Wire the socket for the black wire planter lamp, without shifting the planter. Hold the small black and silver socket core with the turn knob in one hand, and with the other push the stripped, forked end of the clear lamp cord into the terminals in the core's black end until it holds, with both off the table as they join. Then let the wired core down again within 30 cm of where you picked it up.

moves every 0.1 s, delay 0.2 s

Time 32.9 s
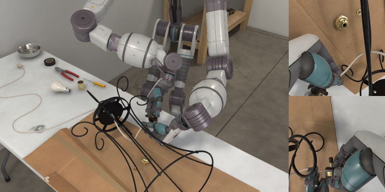C538 R514712483493538408457582538020t521536653i530577654m506577654e434643562 L502712467421512559498402517000t522452655i524432656m509444579e594690543

R491498496506497503500 L499498500496502498500
R492499497506497503500 L500498500496502498500
R495500498
hold
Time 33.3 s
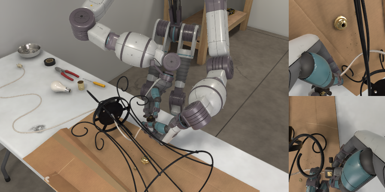C538 R512712482494544410454579541020t521536653i530577654m506577654e433641562 L502712467422516560496402521000t522452655i524432656m509444579e594690543

hold
hold
L500500501
L501501502
L502501503
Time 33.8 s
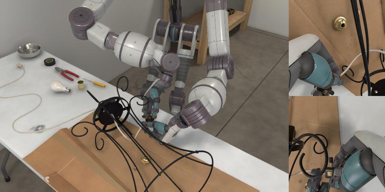C538 R511712482495545411453577542020t521536653i530577654m506577654e433640562 L502712467422517560496403522000t522452655i524432656m509444579e595690543

L503500503
L503499504
L503500504
L503500504
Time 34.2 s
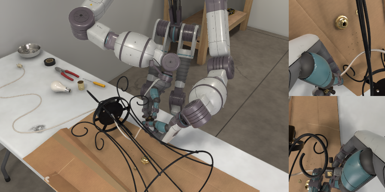C538 R511712482495545411453577542020t521536653i530577654m506577654e433640562 L503712468422517560496403522000t522452655i524432656m509444579e596690544

L503500503
L502500502
L502500502
L501500501
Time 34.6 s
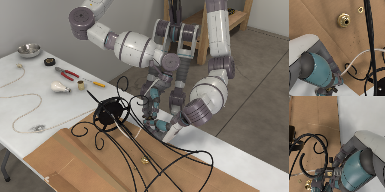C538 R511712482495545411453577542020t521536653i530577654m506577654e433640562 L504712469422517560496403522000t522452655i524432656m509444579e597691545

hold
hold
Rt505531489
hold
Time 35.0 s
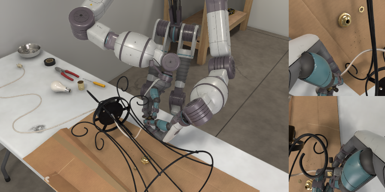C538 R511712482495545411453577542020t521536653i530577654m506577654e433640562 L504712470422517560496403522000t522452655i524432656m509444579e597691546

hold
hold
hold
hold
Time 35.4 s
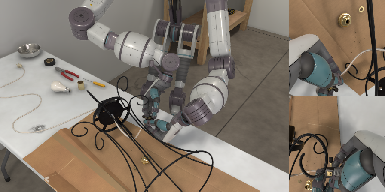C538 R511712482495545411453577542020t522536653i530577654m506577654e433640562 L504712470422517560496403522000t522452655i524432656m509444579e597691546

R499500500
R499500499 L501500501
R499500498 L501500502
R499500498 L502500502
R498500498 L502500502
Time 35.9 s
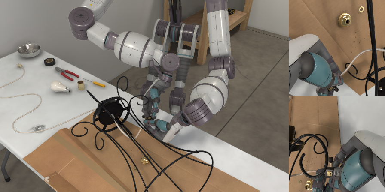C538 R510712481495545411453577542020t522536653i530577654m506577654e432640562 L504712470422517560496403522000t522452655i524432656m509444579e597691546

R497500497 L502500503
L502500503
R497500497
L502501503
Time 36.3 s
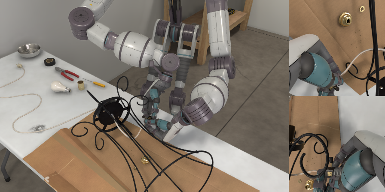C538 R510712481495545411453577542020t522536653i530577654m506577654e432640562 L504712470422517560496403522000t522452655i525432656m509444579e598692546

hold
hold
hold
R496500496 L502501503
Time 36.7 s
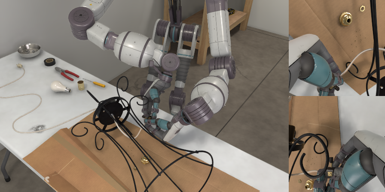C538 R510712481495545411453577542020t521536653i530577654m506577654e432640562 L505712470422517560496403523000t522452655i525432656m509444579e598692547

R496500495 L503501504
R495500494 L504501504
L504501505
R495500494
hold
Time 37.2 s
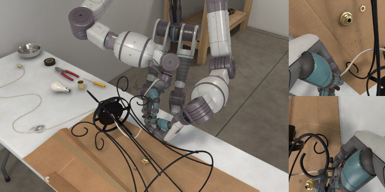C538 R510712481495546411453577542020t520536653i530577654m506577654e432640562 L505712471422517560496403523000t522452655i525432656m509444579e599692547

Rt505532489i499482494m500489496
hold
hold
R495500493 L503502506
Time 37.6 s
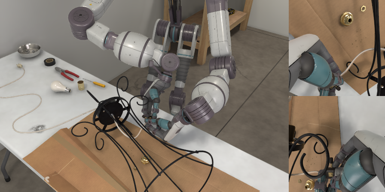C538 R510712481495546411453577542020t519537653i530577654m506578654e432640562 L505712471422517560496403523000t522452655i525432656m509444579e599692547

R494500492 L503501507
R493500491 L504501508
L504502508
R494499491
